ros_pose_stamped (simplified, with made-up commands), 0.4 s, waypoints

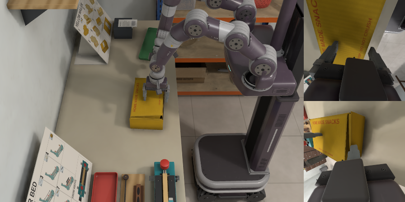R 494 -87 79, 24 57 -78, 14 -82 -56, 0. L 487 89 96, 2 0 -100, -99 10 -2, 94. Base. Camera 532 1272 1344, -1 -68 -73, -100 2 0
right_pose: {position: {x: 0.4940, y: -0.0868, z: 0.0786}, orientation: {x: -0.943, y: -0.032, z: -0.138, w: 0.300}}
right_gripper: {position: 0.0000}
left_pose: {position: {x: 0.4868, y: 0.0892, z: 0.0960}, orientation: {x: -0.670, y: 0.742, z: -0.009, w: 0.008}}
left_gripper: {position: 0.0939}
base: {forward: 0.0000, left: 0.0000, turn_left: 0.000}

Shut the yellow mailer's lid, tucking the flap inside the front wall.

right_pose: {position: {x: 0.4847, y: -0.0999, z: 0.1119}, orientation: {x: -0.959, y: 0.028, z: -0.139, w: 0.244}}
right_gripper: {position: 0.0083}
left_pose: {position: {x: 0.4866, y: 0.0897, z: 0.0823}, orientation: {x: -0.670, y: 0.742, z: 0.003, w: -0.002}}
left_gripper: {position: 0.0940}
base: {forward: -0.0001, left: 0.0000, turn_left: 0.000}
